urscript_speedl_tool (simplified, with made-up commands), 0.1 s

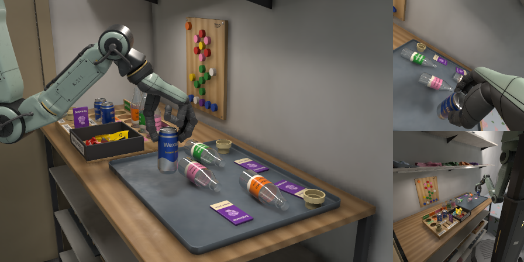R -72 338 1017, -2 100 -4, 97 3 24, 45, tips 19 23 148, 31 87 150, 8 87 150, -13 51 68. Base. Camera 523, 0 31 95, 100 0 0

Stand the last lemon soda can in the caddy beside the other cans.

speedl(in_tool([0.220, -0.067, -0.039, 0.04, -0.06, -0.07]), a=5)
rq_move(188)
set_thumb([0.000, 0.000, 0.000])
set_index([0.000, 0.000, 0.000])
set_middle([0.000, 0.000, 0.000])
set_ring([0.000, 0.000, 0.000])
set_base([0.000, 0.000, 0.00])
